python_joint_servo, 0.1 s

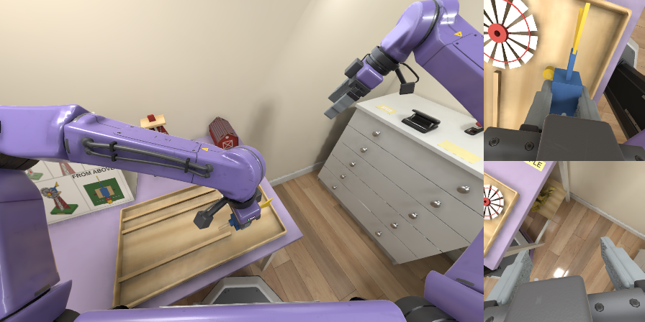R joints 127 53 75 75 88 110 107, 572 -288 266, 20 39 -90, 89 -46 0, 94. L joints 129 21 77 124 -35 -85 55, 305 -6 94, 3 -2 -100, -90 -44 -2, 33. Torso joints 581. Base. Camera 129 -3 515, 67 -2 -74, -3 -100 0
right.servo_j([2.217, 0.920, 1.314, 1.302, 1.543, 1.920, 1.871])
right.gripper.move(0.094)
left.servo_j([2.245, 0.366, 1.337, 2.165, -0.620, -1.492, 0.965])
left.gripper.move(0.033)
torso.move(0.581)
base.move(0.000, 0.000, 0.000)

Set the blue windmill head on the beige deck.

right.servo_j([2.217, 0.919, 1.314, 1.301, 1.543, 1.920, 1.870])
left.servo_j([2.315, 0.494, 1.288, 2.176, -0.620, -1.529, 1.048])
left.gripper.move(0.023)
